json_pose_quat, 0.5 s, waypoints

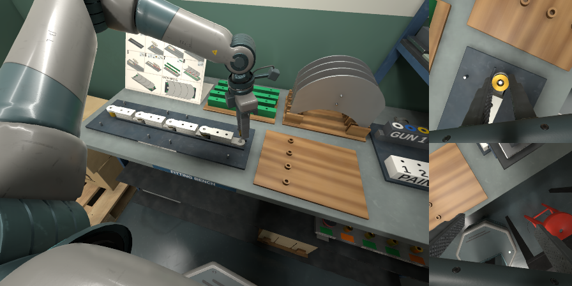R 419 -282 312, 7 -10 -99, -54 -84 4, 128. L 570 140 82, 9 -12 -99, -79 -62 0, 29. Base. Head 26 48. Camera 126 35 513, 61 29 -74, 43 -90 0
{"right": {"position": [0.419, -0.282, 0.312], "rotation": [0.036, 0.958, -0.281, 0.049], "gripper": 0.128}, "left": {"position": [0.570, 0.140, 0.082], "rotation": [0.034, 0.896, -0.437, 0.067], "gripper": 0.029}, "base": [0.000, 0.000, 0.000], "head": [0.448, 0.830]}

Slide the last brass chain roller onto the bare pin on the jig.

{"right": {"position": [0.420, -0.282, 0.312]}, "left": {"position": [0.567, 0.147, 0.071], "rotation": [0.031, 0.894, -0.442, 0.063], "gripper": 0.000}}
